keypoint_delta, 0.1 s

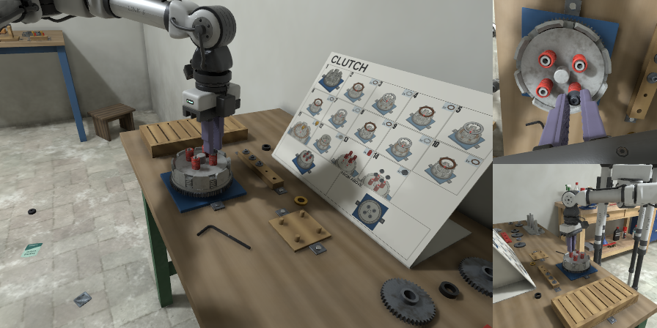R -55 285 553, 0 100 0, 63 0 77, 14. Base. Camera 392, 3 51 86, 100 -5 0

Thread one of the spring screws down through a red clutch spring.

R500500500509500511491500489
